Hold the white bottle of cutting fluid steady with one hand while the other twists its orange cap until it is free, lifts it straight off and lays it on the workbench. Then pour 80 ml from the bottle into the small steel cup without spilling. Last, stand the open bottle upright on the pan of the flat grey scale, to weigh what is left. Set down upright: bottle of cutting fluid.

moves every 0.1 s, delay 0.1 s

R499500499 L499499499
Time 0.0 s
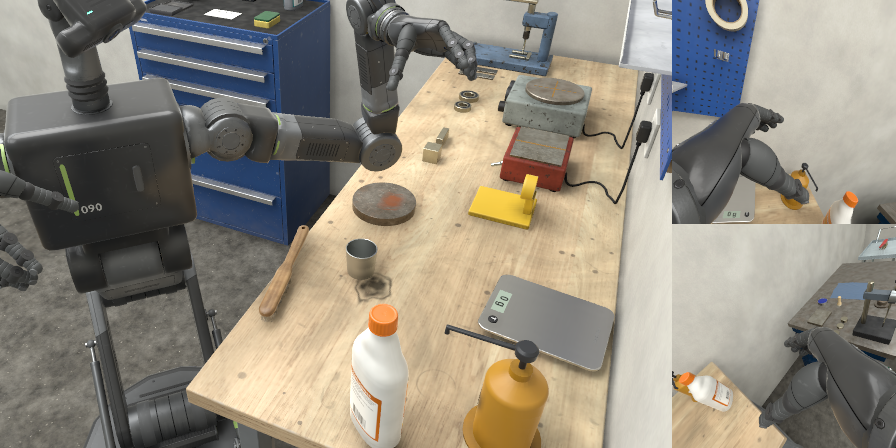C537 R419610389579561501497505400096t515488623i521606624m504606625r487607622l472604602e317617388 L540591467497543410410538521096t515512623i521394624m504394625r487393622l472396602e525657531

R499497499 L499496499
R499490500e503495499 L499490500e502493493
R499481500e505489499 L498481500e503485490
R499474500e505483500 L498474500e503477490
R498475499e504481500 L499474499e502475493
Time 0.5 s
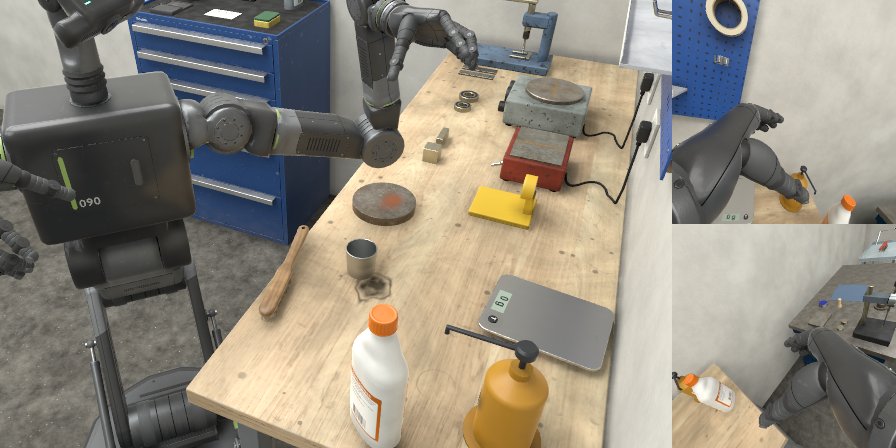C537 R419603389579561501497505400096t515488623i521606624m504606625r487607622l472604602e319613388 L539584468497543410410538521096t515512623i521394624m504394625r487393622l472396602e526651528

R499473499e503479501 L499472499e502474494
R499476498e502480501 L499475498e501477495
R500479498e502481501 L499478498e500480495
R499479498e501481500 L499479498e500480494
R499478498e502480500 L499477498e501479492
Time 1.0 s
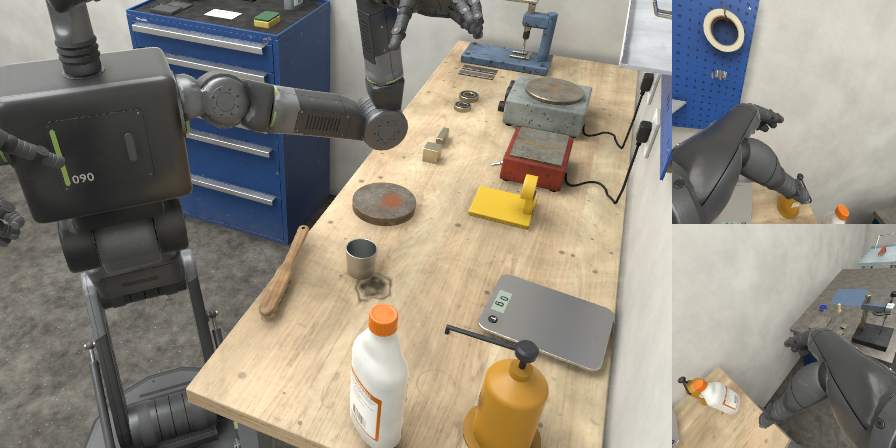C537 R419591389579561501497505400096t515488623i521606624m504606625r487607622l472604602e320603388 L539572468497543410410538521096t515512623i521394624m504394625r487393622l472396602e526639525

R499481498e501483500 L499480498e501482490
R499488499e501488499 L499487498e500489489
Le500496491
hold
hold
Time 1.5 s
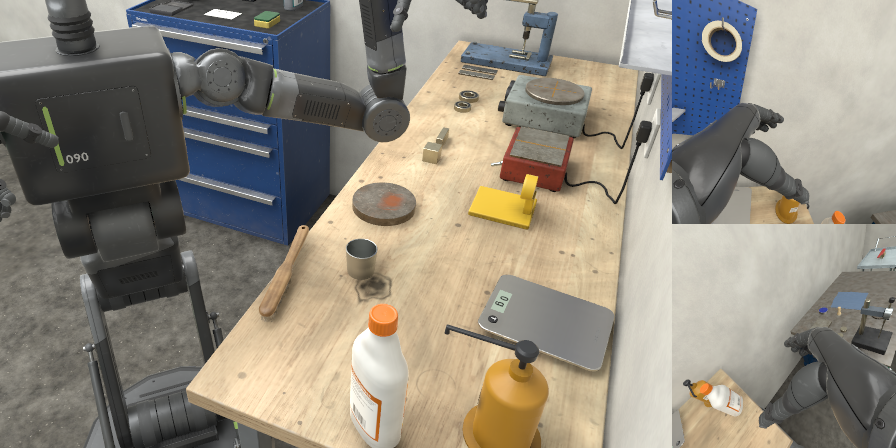C537 R419587389579561501497505400096t515488623i521606624m504606625r487607622l472604602e320599388 L540567467497544410410538521096t515512623i521394624m504394625r487393622l472396602e527634521

hold
hold
L498501490499499502500
L498505479499498505500
L497511468499496509500
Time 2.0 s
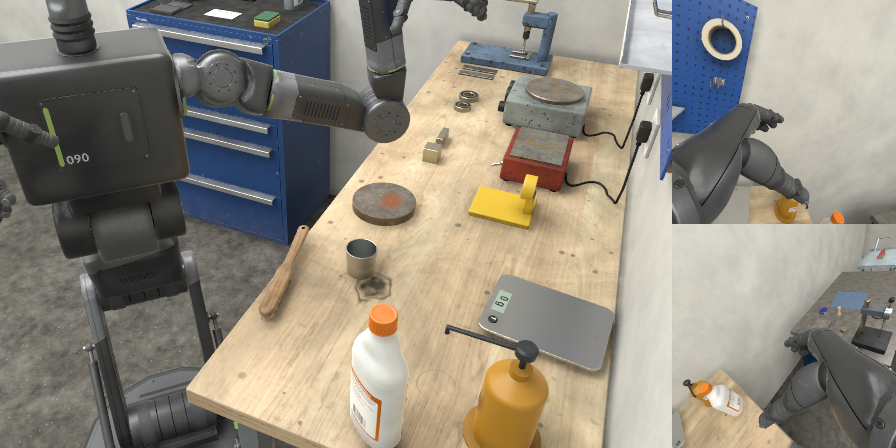C537 R419586389579561501497505400096t515488623i521606624m504606625r487607622l472604602e320598388 L540568464497543410408535520096t515512623i521394624m504394625r487393622l472396602e527634521

L496516462498495512500
L493523457498494515500
L491529454499494517500
L489534455500493518500
L488537456500493518500
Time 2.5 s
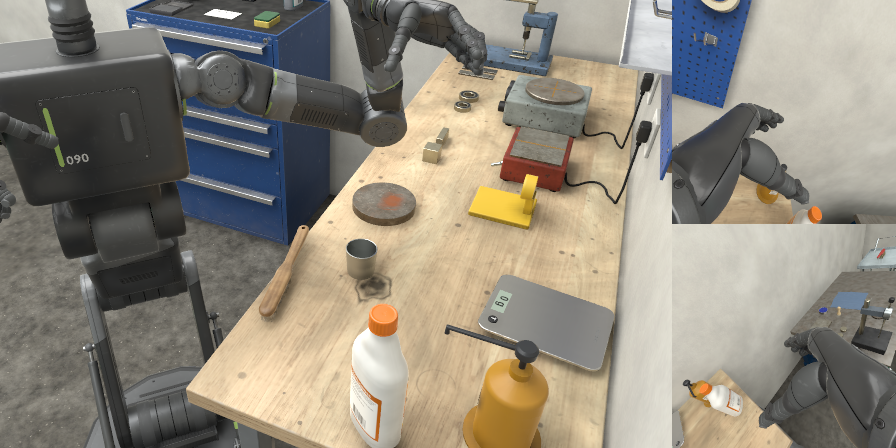C537 R419586389579561501497505400096t515488623i521606624m504606625r487607622l472604602e320598388 L537579445496540408402514511096t515512623i521394624m504394625r487393622l472396602e526636521

L486539460501493517500
L485541462502493515500
L484542466503494513500
L482544468504494511500e504484500
L481545470506494509500e505486492
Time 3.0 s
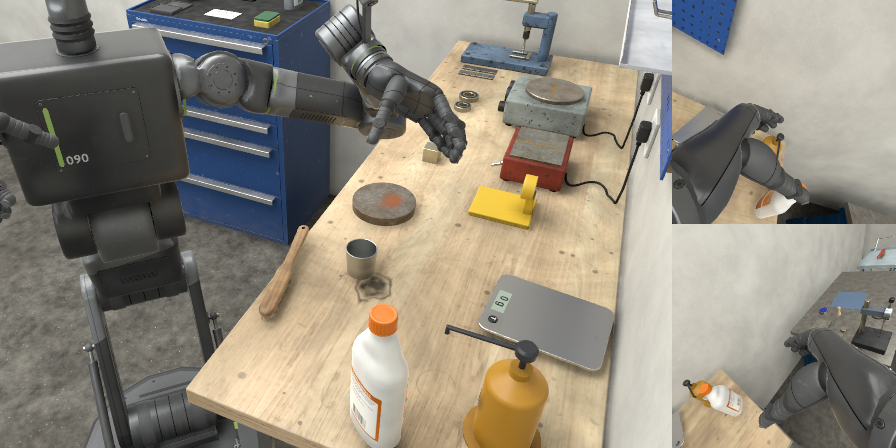C537 R419586389579561501497505400096t515488623i521606624m504606625r487607622l472604602e320598388 L530602424496542409401486498096t515512623i521394624m504394625r487393622l472396602e527631521

L481546471507495506500
L480546472508495502500
L479548472509496498500
L478547473510496494500
L478546475511496490500
